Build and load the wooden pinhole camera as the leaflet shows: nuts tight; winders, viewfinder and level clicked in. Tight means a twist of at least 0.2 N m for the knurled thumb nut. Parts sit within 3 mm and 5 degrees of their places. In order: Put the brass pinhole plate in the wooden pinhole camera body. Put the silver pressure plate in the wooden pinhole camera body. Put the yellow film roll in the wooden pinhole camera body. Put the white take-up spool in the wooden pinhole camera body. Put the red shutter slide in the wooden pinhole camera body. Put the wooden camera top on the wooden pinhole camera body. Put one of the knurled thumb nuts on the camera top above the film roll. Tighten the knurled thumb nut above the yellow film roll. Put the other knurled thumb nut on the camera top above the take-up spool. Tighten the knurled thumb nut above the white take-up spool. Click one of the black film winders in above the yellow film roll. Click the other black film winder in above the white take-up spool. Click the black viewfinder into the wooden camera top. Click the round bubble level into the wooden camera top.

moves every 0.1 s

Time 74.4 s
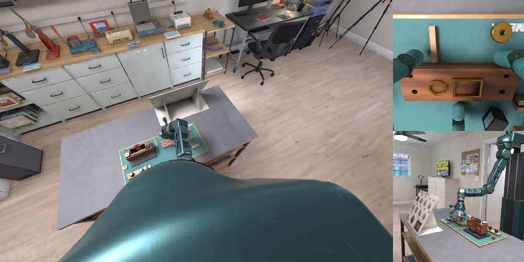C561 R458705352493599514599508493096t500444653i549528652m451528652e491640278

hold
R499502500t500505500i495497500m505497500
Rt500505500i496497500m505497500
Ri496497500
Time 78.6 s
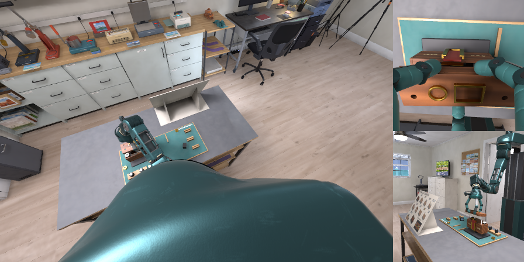C561 R410673329493600506600507496060t500467651i527516650m456525653e472637276

R492511493491500491500
R497506497495500496500
hold
hold
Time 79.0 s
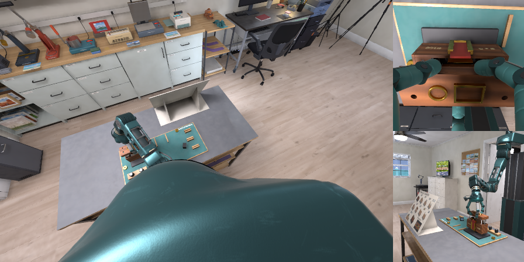C561 R408676327502600497600498496060t500467651i527516650m456525653e467633280

R501500500
hold
hold
R500504500
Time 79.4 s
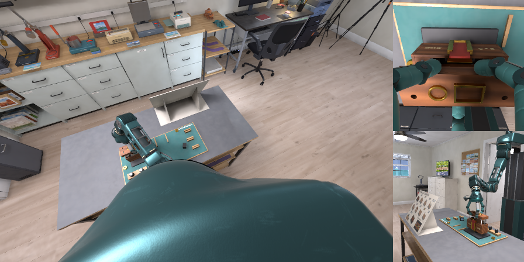C561 R408676327501600497600499496060t500467651i527516650m456525653e467634279

R501508500
R501510500
R500508500
R500505500
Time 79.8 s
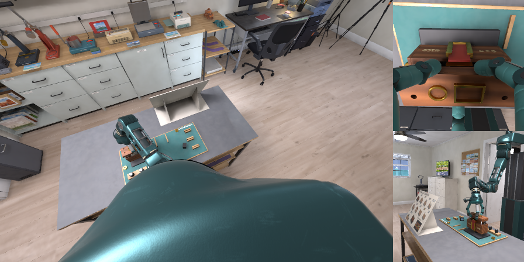C561 R408679327501600497600499496060t500467651i527516650m456525653e468634279

hold
hold
hold
R500501500
R500503500
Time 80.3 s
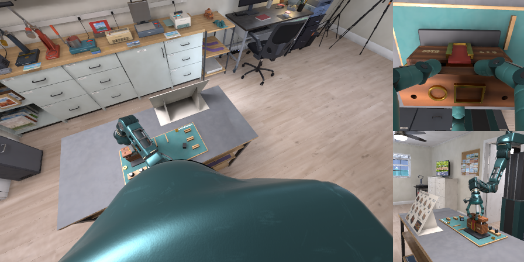C561 R408680327501600497600499496060t500467651i527516650m456525653e468634279

R500505500
R500505499
R500505499
R500505500
